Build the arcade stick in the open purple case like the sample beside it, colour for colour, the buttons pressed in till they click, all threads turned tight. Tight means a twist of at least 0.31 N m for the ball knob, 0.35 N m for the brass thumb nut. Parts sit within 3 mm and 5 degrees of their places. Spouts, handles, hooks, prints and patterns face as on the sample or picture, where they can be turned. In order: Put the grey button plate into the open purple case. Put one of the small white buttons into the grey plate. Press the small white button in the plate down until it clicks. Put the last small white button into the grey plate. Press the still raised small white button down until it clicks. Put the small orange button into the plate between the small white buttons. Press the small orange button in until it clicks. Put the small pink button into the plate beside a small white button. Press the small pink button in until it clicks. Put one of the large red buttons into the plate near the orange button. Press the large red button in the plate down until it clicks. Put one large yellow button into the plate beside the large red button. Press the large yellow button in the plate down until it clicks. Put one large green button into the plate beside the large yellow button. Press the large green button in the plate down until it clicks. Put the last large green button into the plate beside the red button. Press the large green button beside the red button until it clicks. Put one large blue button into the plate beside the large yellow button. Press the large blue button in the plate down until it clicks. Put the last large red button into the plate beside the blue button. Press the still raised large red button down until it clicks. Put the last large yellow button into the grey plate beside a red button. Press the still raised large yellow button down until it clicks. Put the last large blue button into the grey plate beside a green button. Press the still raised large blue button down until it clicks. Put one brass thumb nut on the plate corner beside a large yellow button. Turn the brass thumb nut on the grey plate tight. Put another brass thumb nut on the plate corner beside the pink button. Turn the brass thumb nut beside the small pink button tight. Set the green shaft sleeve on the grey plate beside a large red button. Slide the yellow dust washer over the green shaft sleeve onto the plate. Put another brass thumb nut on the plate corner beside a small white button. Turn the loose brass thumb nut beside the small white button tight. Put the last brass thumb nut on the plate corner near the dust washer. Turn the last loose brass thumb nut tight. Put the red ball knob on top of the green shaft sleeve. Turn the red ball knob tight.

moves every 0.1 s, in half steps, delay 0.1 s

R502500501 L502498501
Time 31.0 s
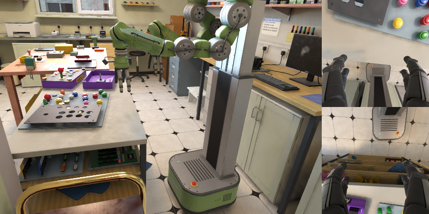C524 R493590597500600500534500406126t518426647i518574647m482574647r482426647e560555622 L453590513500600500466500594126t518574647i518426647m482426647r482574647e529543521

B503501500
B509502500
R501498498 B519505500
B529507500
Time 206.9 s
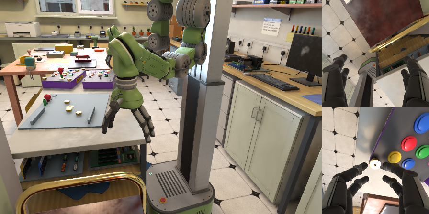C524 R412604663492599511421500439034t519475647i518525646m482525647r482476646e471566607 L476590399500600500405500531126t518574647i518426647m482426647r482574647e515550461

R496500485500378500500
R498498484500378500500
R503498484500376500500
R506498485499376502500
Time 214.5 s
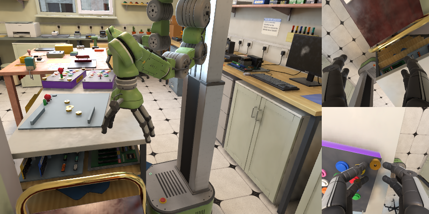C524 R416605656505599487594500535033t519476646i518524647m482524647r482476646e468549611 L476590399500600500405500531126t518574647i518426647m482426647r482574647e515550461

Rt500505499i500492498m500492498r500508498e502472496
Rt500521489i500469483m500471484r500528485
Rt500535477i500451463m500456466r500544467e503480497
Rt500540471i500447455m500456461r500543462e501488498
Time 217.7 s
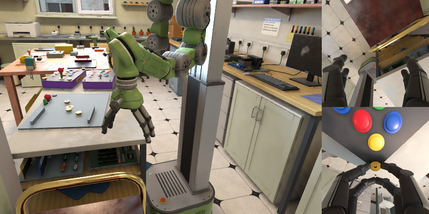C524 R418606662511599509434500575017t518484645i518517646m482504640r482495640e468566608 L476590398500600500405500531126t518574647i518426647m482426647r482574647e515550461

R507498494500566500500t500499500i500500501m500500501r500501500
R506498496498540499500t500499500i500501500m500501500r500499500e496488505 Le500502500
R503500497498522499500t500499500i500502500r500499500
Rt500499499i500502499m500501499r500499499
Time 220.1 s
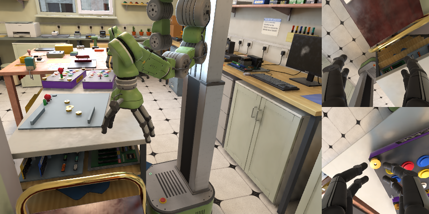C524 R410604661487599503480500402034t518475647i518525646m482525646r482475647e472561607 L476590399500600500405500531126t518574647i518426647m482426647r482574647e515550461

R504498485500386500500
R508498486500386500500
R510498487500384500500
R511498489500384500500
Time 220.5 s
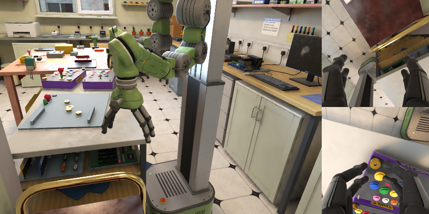C524 R411604657489599492557500418034t518475647i518525646m482525646r482475647e472557609 L476590399500600500405500531126t518574647i518426647m482426647r482574647e515550461

R515498491500384500500
R516498494500384500500
R517498496500386500500
R517498501500390500500
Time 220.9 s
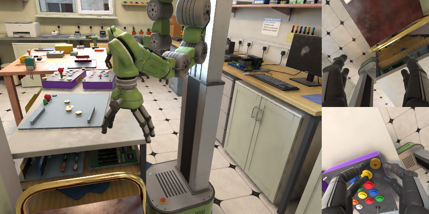C524 R414604655498599487599500486034t518475647i518525646m482525646r482475647e470550610 L476590399500600500405500531126t518574647i518426647m482426647r482574647e515550461

R514502502500410500500
R510506502500436500500t500503500i500498501m500498500r500503500
R506508501500464500500t500508500i500493501m500492500r500509500
R504508502500482500500t500511500i500489500m500489500r500512500
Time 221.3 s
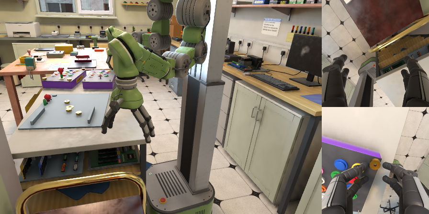C524 R416605656506599488591500542032t518476647i518524646m482524646r482476647e469545611 L476590399500600500405500531126t518574647i518426647m482426647r482574647e515550461

Rt500505499i500493498m500493499r500507498
Rt500519492i500472487m500473488r500527487
Rt500534479i500453467m500457469r500543468
Rt500542469i500446453m500453457r500547457
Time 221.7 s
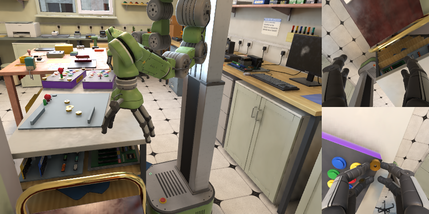C524 R416606656507599488589500546020t518482646i518518646m482507642r482494642e468545611 L476590399500600500405500531126t518574647i518426647m482426647r482574647e515550461

R500498500500508500500m500460464r500540464
R496498498500546500500t500542470i500445453m500459464r500540465
R492498499499590502500
R487498499499614502500r500540465
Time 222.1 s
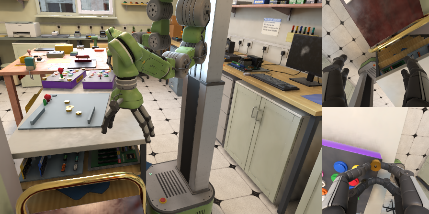C524 R415606655504599487596500527018t518484645i518518645m482505640r482497640e468546611 L476590399500600500405500531126t518574647i518426647m482426647r482574647e515550461

R486498503500620500500
R487498505500622500500
R488498508502622501500
R491498511502620501500
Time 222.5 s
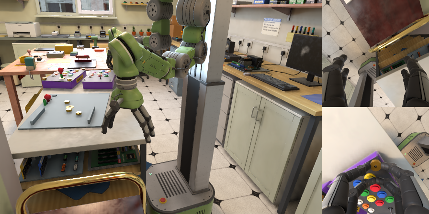C524 R412606656492599488584500445018t518484645i518518645m482505641r482497640e470554610 L476590399500600500405500531126t518574647i518426647m482426647r482574647e515550461

R493498512500620500500
R496498515500620500500
R499498517500620500500
R502498516500620500500
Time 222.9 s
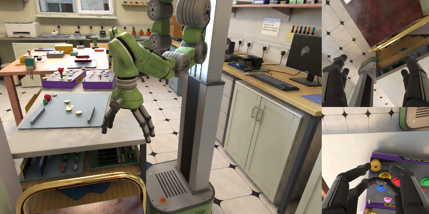C524 R410606660487599499504500400018t518484645i518518645m482505641r482497640e472562608 L476590399500600500405500531126t518574647i518426647m482426647r482574647e515550461

R504498515502620501500
R509498515502622501500
R512498514500622500500
R513498510500622500500
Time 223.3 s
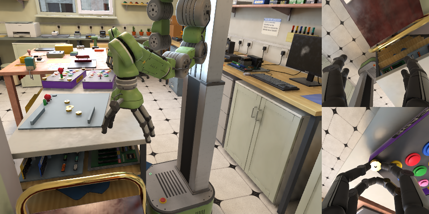C524 R411606663490599509435500424018t518484645i518518645m482505641r482497640e472565607 L476590399500600500405500531126t518574647i518426647m482426647r482574647e515550461

R516498509500620500500
R517498505500620500500
R517498501500620500500
R516498498500622500500
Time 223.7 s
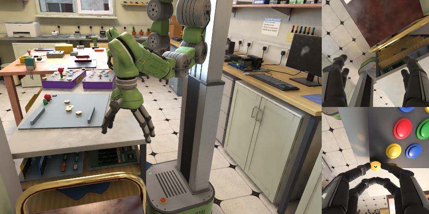C524 R415606664500599514400500499018t518484645i518518645m482505641r482497640e471567607 L476590398500600500405500531126t518574647i518426647m482426647r482574647e515550461

R515498496500622500500
R514498493500620500500
R513498490500616500500t500533480i500453468m500466475r500533475
R508498492498594499500t500512495i500481493m500487493r500513493
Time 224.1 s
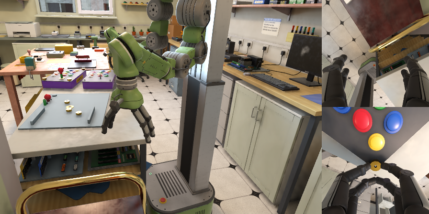C524 R418606662510599510433500574018t518484645i518518645m482505641r482497640e468567608 L476590398500600500405500531126t518574647i518426647m482426647r482574647e515550461

R504498495498566499500t500499500i500500501m500499500r500500501
R503498497500538500500t500499500i500501500m500501500r500499500
R503498497500522500500t500500499i500502500m500501500r500499500
R503500499500510500500t500500499i500502499m500501499r500499499
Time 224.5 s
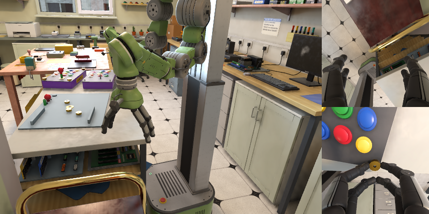C524 R418606661513599505470500595023t518480646i518519646m482508642r482494642e466566610 L476590399500600500405500531126t518574647i518426647m482426647r482574647e515550461

Rt500496500i500505500m500507501r500493501
Rt500494500i500506500m500511502r500487503
R503498499t501493501i500504501m500513504r500485504
Rt500497501m500510504r500488504
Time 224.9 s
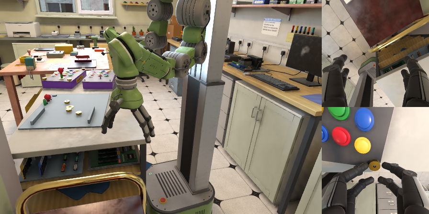C524 R418606661513599504473500596032t518476646i518524646m482515643r482486643e466566610 L476590399500600500405500531126t518574647i518426647m482426647r482574647e515550461

Rt500500501m500507503r500492503
R503498499500498500500
R501496503500478500500
R499492506500452500500m500502500r500498500
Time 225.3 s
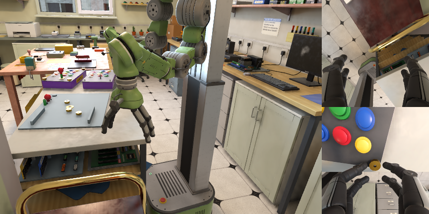C524 R419606661513599504471500596034t518475647i518525647m482524647r482476647e466566610 L476590399500600500405500531126t518574647i518426647m482426647r482574647e515550461

R496488509500420500500
R493488510500398500500r500499500
R492492509500388500500
R491496507500386500500
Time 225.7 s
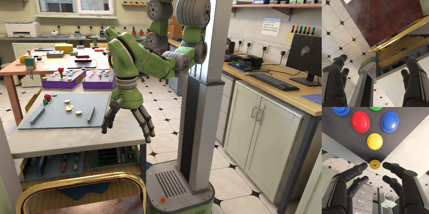C524 R417604663509599511422500563034t518475647i518525647m482525647r482475646e467566609 L476590399500600500405500531126t518574647i518426647m482426647r482574647e515550461

R489500504500386500500
R486500503500386500500
R486500498500386500500
R486498496500386500500
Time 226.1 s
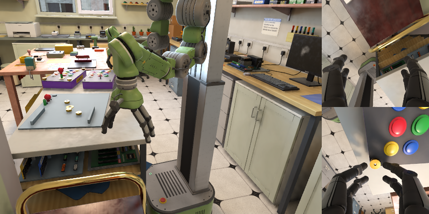C524 R414604664498599514401500486034t518475647i518525647m482525647r482475647e470566607 L476590399500600500405500531126t518574647i518426647m482426647r482574647e515550461

R490498493500386500500
R491498490500386500500
R495500487500386500500
R495498487500386500500
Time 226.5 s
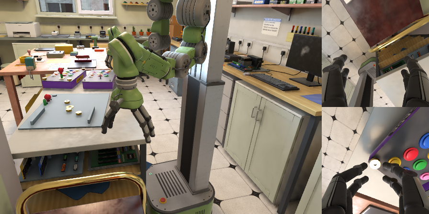C524 R411604662489599508442500419034t518475647i518525647m482525647r482475647e472565607 L476590399500600500405500531126t518574647i518426647m482426647r482574647e515550461

R497498486500386500500
R500500485500386500500
R504500485500386500500
R508498486499386502500
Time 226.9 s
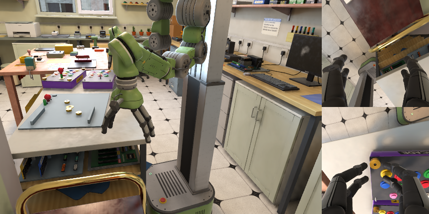C524 R410605659487599498519500402034t518475647i518525647m482525647r482475647e472562608 L476590399500600500405500531126t518574647i518426647m482426647r482574647e515550461

R512498488500384500500
R513498490500384500500
R513498490500384500500
R514498493500386500500
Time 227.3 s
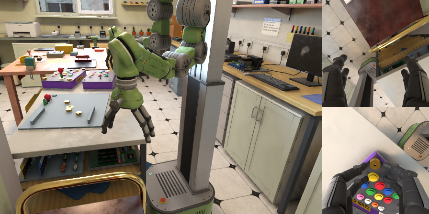C524 R412604656493599488584500446034t518475647i518525647m482525647r482475647e471557610 L476590399500600500405500531126t518574647i518426647m482426647r482574647e515550461

R517498496500386500500
R517498501500390500500
R514502502500410500500
R510506502500436500500t500503500i500497500m500497500r500503500
